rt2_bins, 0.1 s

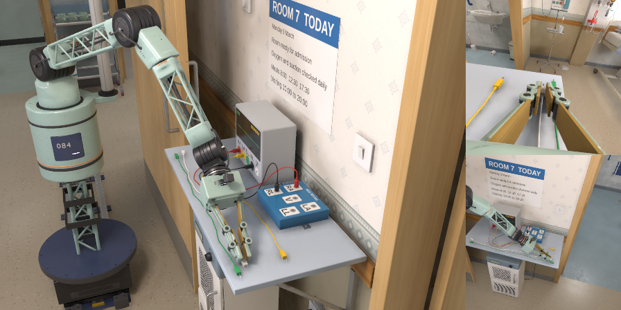R 1130 440 29, 87 0 -49, 0 -100 0, 12. Camera 2124 82 883, -84 28 -46, 33 94 -2

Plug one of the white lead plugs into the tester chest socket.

0 125 130 133 132 130 125 255
